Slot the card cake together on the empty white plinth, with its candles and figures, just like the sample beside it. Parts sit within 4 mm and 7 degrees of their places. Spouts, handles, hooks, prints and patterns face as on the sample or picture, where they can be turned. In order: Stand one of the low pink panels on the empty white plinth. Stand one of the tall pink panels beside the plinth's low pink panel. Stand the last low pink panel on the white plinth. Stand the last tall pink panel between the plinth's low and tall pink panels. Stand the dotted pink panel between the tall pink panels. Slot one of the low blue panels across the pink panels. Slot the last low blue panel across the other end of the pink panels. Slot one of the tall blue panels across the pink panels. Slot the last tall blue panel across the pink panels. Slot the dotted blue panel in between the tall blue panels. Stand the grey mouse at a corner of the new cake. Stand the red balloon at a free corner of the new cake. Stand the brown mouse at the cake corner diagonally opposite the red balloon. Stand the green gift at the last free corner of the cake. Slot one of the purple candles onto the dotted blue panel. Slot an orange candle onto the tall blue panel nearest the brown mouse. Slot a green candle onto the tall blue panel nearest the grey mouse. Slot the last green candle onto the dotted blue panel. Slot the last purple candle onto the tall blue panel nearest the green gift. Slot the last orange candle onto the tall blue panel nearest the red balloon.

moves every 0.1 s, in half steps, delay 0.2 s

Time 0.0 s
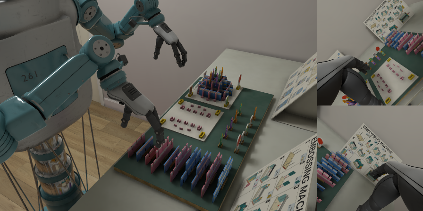C535 R487617386500600500581500442096t515488623i521606624m504606625e418586347 L507620494500600500418500558096t515512623i521394624m504394625e447615548

hold
R500498500e499488496 L500502500
R500490500e500462492 Le492496500
R500482500e499440489 Le488490498
R500474500e497432491 Le482484497
R500468500e495428494 Le476480497
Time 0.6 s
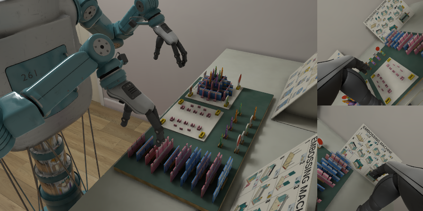C535 R487616386500600500581500442096t515488623i521606624m504606625e418583347 L507620494500600500419500558096t515512623i521394624m504394625e446615548

R500464500e495426496 Le472476495
R498462499e494428498 Le473474494
R498460499e496430501 Le473472494
R500462500e496434501 Le475472494
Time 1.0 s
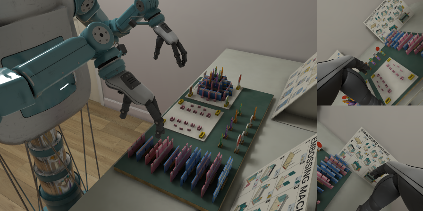C535 R487609386500600500581500442096t515488623i521606624m504606625e417568345 L507620494500600500418500558096t515512623i521394624m504394625e442611547

R502464501e497438503 Le476474495
R500470500e497446501 L500500500e481478494
R500474500e497454501 Le485482495
R501482498e496464499 L500498500
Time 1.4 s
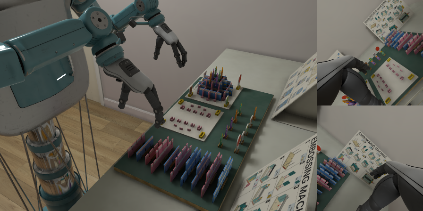C535 R487601386500600500581500442096t515488623i521606624m504606625e416555346 L507620494500600500419500558096t515512623i521394624m504394625e437605546

Re498474499
hold
hold
hold
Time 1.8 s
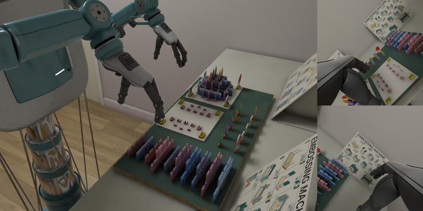C535 R487599385500600500581500442096t515488623i521606624m504606625e416547346 L507620494500600500419500558096t515512623i521394624m504394625e434602545

hold
B499502495
B496505482
B492510467
B488515452
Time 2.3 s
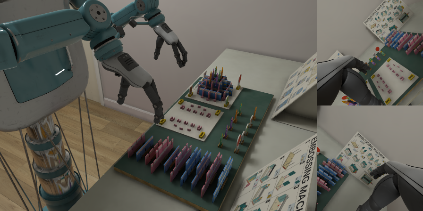C535 R486598385500600500581500441096t515488623i521606624m504606625e416546346 L507620493500600500419500559096t515512623i521394624m504394625e435602546

B485519441
B484521433
B484522430
B484522430
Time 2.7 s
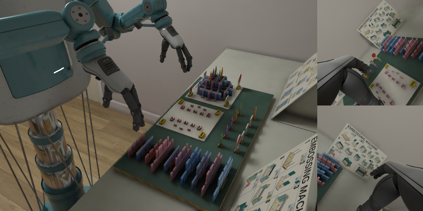C535 R475598379500600500571500429096t515488623i521606624m504606625e401546351 L512619483500600500429500570096t515512623i521394624m504394625e447602546

B484520435
B486518443
B489514454
B493510467
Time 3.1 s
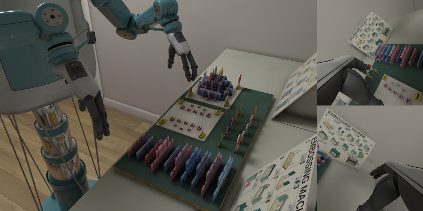C535 R459598375500600500555500417096t515488623i521606624m504606625e380546362 L516620469500600500445500583096t515512623i521394624m504394625e466602543

B496505483
hold
hold
hold
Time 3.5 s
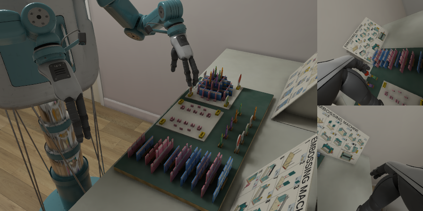C535 R452598374500600500548500412096t515488623i521606624m504606625e371546369 L517620463500600500452500588096t515512623i521394624m504394625e475602540

hold
hold
hold
hold
Li499500500m500508500
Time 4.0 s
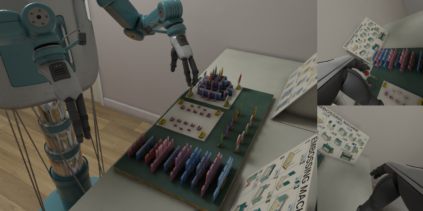C535 R452598374500600500548500412096t515488623i521606624m504606625e371546369 L517619463500600500452500588096t515512623i521394624m504394625e475602541

Li497500500m500530494
Li495500500m501553474
Li495500500m502552453
Lm501531457
hold
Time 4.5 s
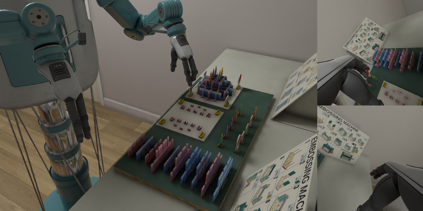C535 R452598374500600500548500412096t515488623i521606624m504606625e371546369 L517619463500600500452500588087t515512623i518395624m505425618e475602541

hold
Lm500500497
hold
hold
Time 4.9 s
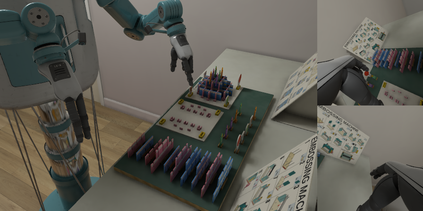C535 R452598374500600500548500412096t515488623i521606624m504606625e371546369 L517619463500600500452500588072t515512623i515395624m506456575e475602541

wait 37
L497516497500498500500t500496501i500509502
L490534493500496500500t500491502i500515502
L471556478500490500500t500489501i500516501
L451570462500482500500t500487500i500512500
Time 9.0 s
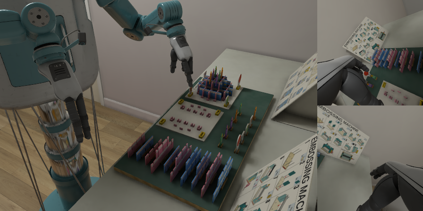C535 R452598374500600500548500412096t515488623i521606624m504606625e371546369 L517622462500600500451500587067t515510624i515399625m506456574e474603540

L436572449500476500500t500489500i500511500
L430568443500474500500t500489500i500512500
L424564441500472500500t500488500i500512500
L422560440500472500500t500489500i500512500e431532451
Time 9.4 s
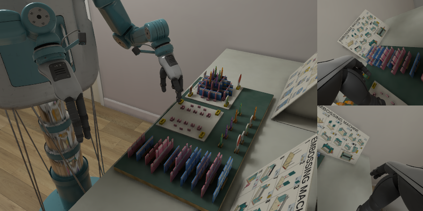C535 R452598374500600500548500412096t515488623i521606624m504606625e371546369 L506635454500600500440500580044t515495625i515417626m506456574e464609536

L423558438501470498500t500490500i500512500e459520464
L425558439501472498500t500491500i500513500e481514467
L424558441500472500500t500490500i500512500e489516461
L429554444500474500500t500490500i500506500e497516457
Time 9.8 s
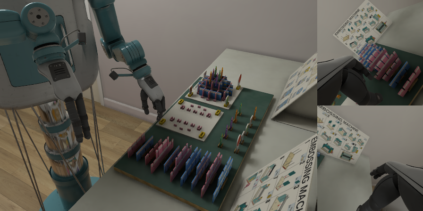C535 R452598374500600500548500412096t515488623i521606624m504606625e371546369 L492647444500600500426499568026t515484625i515429626m506456574e450616526

L446542458498480499500t500489500i500504500e505512464
L467530473498488499500t500496499i501503499e512506476
L485516489500494500500t501493498i502510497m500500499e510502488
L495506496t500498500i500501500m501500500e506500495
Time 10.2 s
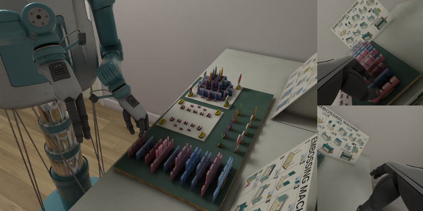C535 R452598374500600500548500412096t515488623i521606624m504606625e371546369 L477658432500600500415500553008t515471625i516440626m506456574e449619518

Lt499497501i499498501
Lt499498501m500500501
Lt500495499i500503499
L500504500t500498500i500499500
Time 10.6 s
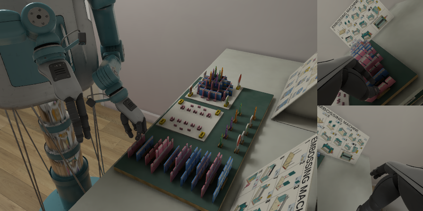C535 R452598374500600500548500412096t515488623i521606624m504606625e371546369 L476659431500600500414500551003t515468625i516443626m507456574e451620517

L500514500t500499500e511498504
L500528500499500502500e515498507
L502540501e509498505
L500542500e501500503
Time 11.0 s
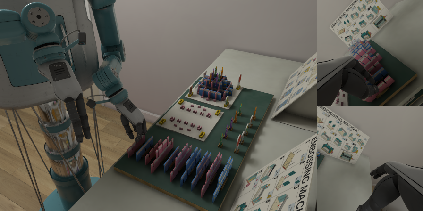C535 R452598374500600500548500412096t515488623i521606624m504606625e371546369 L476661431500600500414500552001t515465624i516442625m506456575e451619517

L499534502
L499522502
L500510500
hold
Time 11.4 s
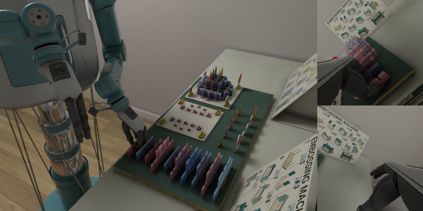C535 R452598374500600500548500412096t515488623i521606624m504606625e371546369 L476669431499600500414500551001t515465624i516442626m506456575e452619518

hold
L500500500
Lt500497500i500503500
Lt500495500i501505500
L500500500500498500500t500495500i501506500
Lt500495500i501506500
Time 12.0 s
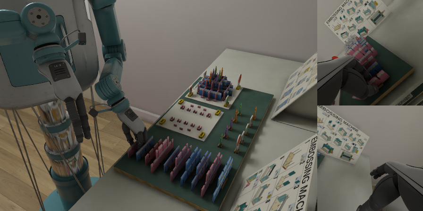C535 R452598374500600500548500412096t515488623i521606624m504606625e371546369 L476670431499600500414500551000t515465624i516442626m506456575e452619518

L500500500500500500500t500498499i500502499
Lt501495498i501506498m500500498
L500500500t501492497i501507497m500500497
L500498500t501490496m500500497
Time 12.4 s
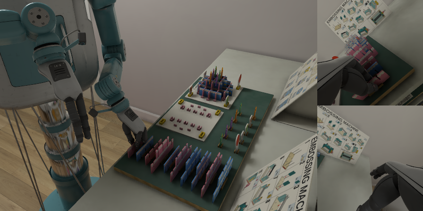C535 R452598374500600500548500412096t515488623i521606624m504606625e371546369 L476670431499600500414500551000t515461625i517447626m506456575e452619517

L500492500t501490497i501504498m500500497
L503482505t501491497i501504498m500500497
L510470516i501504498m500500497
L529466541499498497500
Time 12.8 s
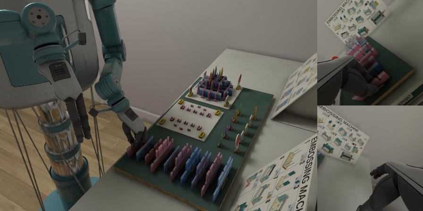C535 R452598374500600500548500412096t515488623i521606624m504606625e371546369 L476669431499600500414500551000t515462625i517449625m506456571e452619518

L551468566i500503498m500500497
L564478583499496497500
L569488589499496497500e541452584
L568496590499496497500m500500497e538444585
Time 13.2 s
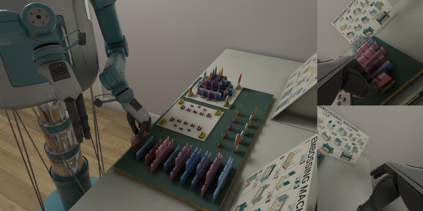C535 R452598374500600500548500412096t515488623i521606624m504606625e371546369 L482663439501600499414501550000t515462625i517449625m506456568e455616525

L570498591499496496500e534438580
L569502593499494496500e525434575
L568504590m500499498
L566506590499496497500
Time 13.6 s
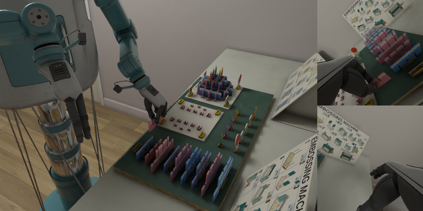C535 R452598374500600500548500412096t515488623i521606624m504606625e371546369 L496661457502600498412503548000t515462625i517449625m506456565e463605542

L564506583499496496500
L549508565
L531508541499498497500
L515506519
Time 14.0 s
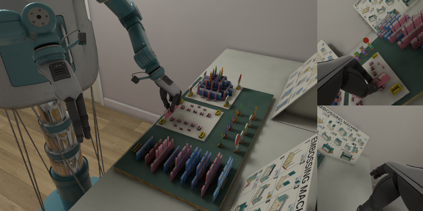C535 R452598374500600500548500412096t515488623i521606624m504606625e371546369 L510662475504600497411505545000t515462625i517449625m506455563e466592554

hold
hold
hold
hold
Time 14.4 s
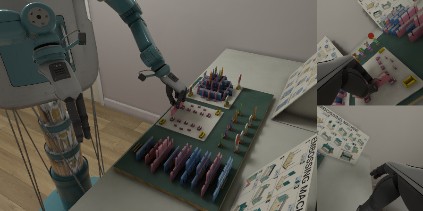C535 R452598374500600500548500412096t515488623i521606624m504606625e371546369 L515663481505600496411506544000t515462625i517449625m506455563e466589557

L500502500502500501500
L503504499505498504500
L505508497508498507500
L505510497510498507500
L503510497510498503500
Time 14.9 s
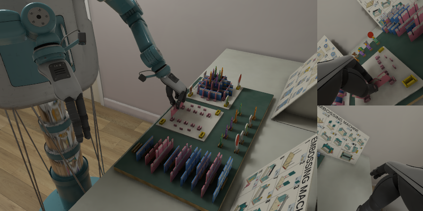C535 R452598374500600500548500412096t515488623i521606624m504606625e371546369 L515664480504600499410504544000t515462625i517449625m506455563e467589556

L501510498
L498510499503500499500
L498508499
L499508497e503504497
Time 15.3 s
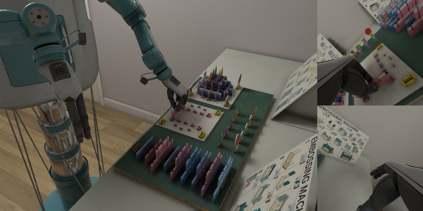C535 R452598374500600500548500412096t515488623i521606624m504606625e371546369 L515666480502600504410500543000t515462625i517449625m506455563e470591554

L499506496e503504497
L499506497497500501500e503500499
L500506500495498503500
L501506504492498504500
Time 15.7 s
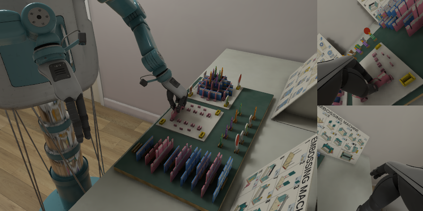C535 R452598374500600500548500412096t515488623i521606624m504606625e371546369 L515667480502600504410500543000t515462625i517449625m506455563e470592553

L503504503492500504500t503490497i501502498
L501502503
hold
hold
